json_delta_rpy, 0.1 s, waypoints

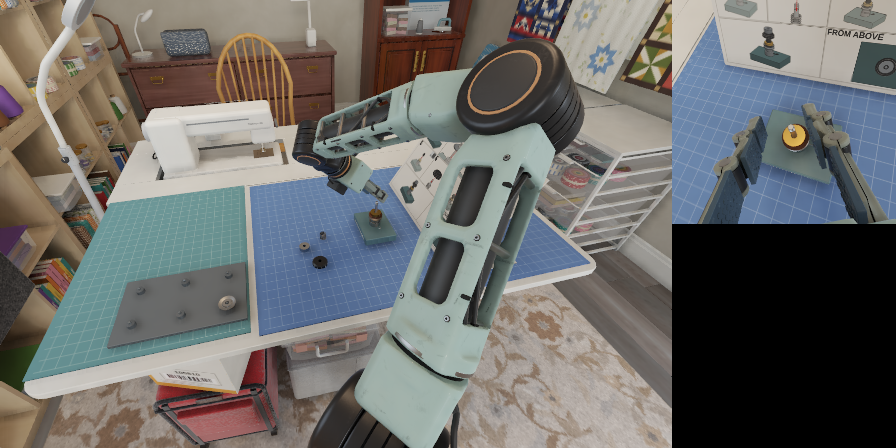R 456 -391 144, 7 -69 -72, -99 -11 1, 42. Base. Camera -13 84 615, 60 -45 -66, -60 -80 0

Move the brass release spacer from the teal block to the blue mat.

{"arm": {"position": {"x": -2.8, "y": -7.7, "z": -5.6}, "rotation": {"roll": -0.8, "pitch": 0.0, "yaw": 0.1}}, "base": {"forward": 0.0, "left": -0.1, "turn_left": 0.0}}
